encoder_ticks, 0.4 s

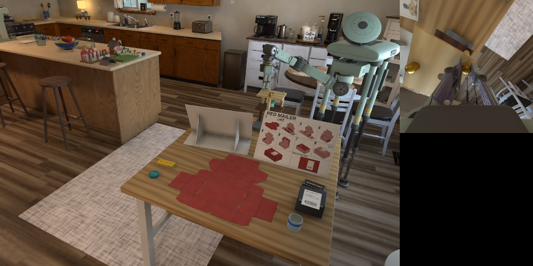R joints 65 112 -77 59 -77 111 -143, 731 -325 305, 0 0 -100, -62 -79 0, 20. Torso joints 614. Base. Camera 2332 757 927, -59 -65 -48, -75 67 2
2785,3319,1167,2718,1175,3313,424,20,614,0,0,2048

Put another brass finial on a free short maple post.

2792,3310,1166,2735,1173,3304,431,12,614,0,0,2048
